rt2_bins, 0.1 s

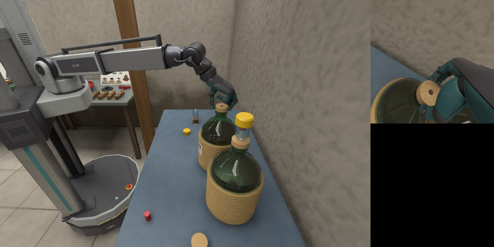R 640 -618 315, 1 2 -100, 80 -60 -1, 48, tips 14 15 122, 24 78 123, 6 78 123, -8 29 65, -17 31 56. Base. Camera 240 -1096 623, 37 76 -54, 89 -45 -3

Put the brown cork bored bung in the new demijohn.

0 128 128 128 128 128 128 121 128 126 128 128 129 128 128 129 128 128 128 128 128 128 128 128 128 128
